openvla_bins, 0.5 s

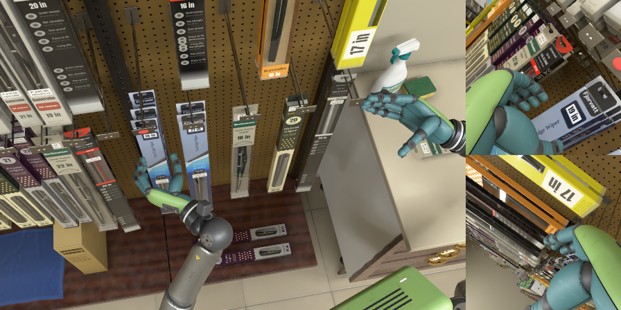R 289 -56 893, -88 30 -36, -41 -86 30, 96, tips 15 -12 123, 21 106 124, 4 106 125, -13 107 122, -28 104 102. L -174 14 1118, -18 -87 45, 98 -16 9, 56, tips 15 -11 125, 21 -82 125, 4 -82 125, -12 -83 122, -27 -85 109. Camera 2260, 2 -44 -90

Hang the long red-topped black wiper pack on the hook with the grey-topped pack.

128 128 128 128 128 128 255 128 128 128 128 128 128 128 128 128 128 128 128 128 128 128 35 140 120 128 127 128 150 128 128 128 128 128 128 128 128 128 128 128 128 128 128 128
